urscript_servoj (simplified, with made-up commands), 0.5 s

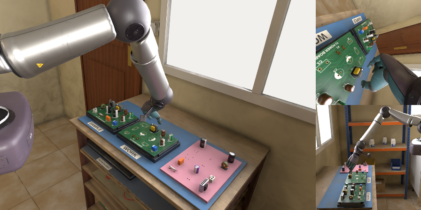R joints 10 71 29 81 -139 -27 21, 614 218 906, 47 16 -87, -35 94 -1, 29, tips 15 16 124, 15 77 125, 6 44 74, -10 40 65, -21 39 59. Torso joints 831. Camera 215 -527 1407, 43 78 -45, 89 -46 6
servoj([0.1716, 1.2325, 0.5046, 1.4061, -2.4204, -0.4654, 0.3612])
rq_move(178)
set_thumb([0.015, 0.016, 0.124])
set_index([0.015, 0.077, 0.125])
set_middle([0.006, 0.044, 0.074])
set_ring([-0.010, 0.040, 0.065])
set_little([-0.021, 0.039, 0.059])
set_torso([0.831])

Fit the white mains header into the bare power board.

servoj([0.3279, 1.2007, 0.3982, 1.3382, -2.4547, -0.7050, 0.3027])
rq_move(176)
set_ring([-0.010, 0.040, 0.066])
set_little([-0.021, 0.040, 0.059])
